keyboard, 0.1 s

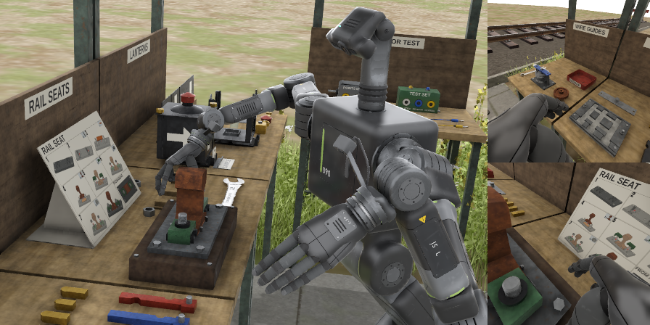R -135 681 1790, 13 92 -36, -95 1 -31, 96, tips 15 -12 123, 24 106 124, 6 106 125, -10 40 66, -22 39 60. L 91 474 957, -51 77 39, 60 0 80, 96, tips 15 12 123, 21 -106 124, 4 -106 125, -13 -107 122, -28 -104 102. Base. Camera 794, 2 31 95, 100 -6 0

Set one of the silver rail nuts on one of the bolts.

R> w11 i1 e2 x14 thumb 0 6 0 index 0 -7 0 middle 0 -5 0
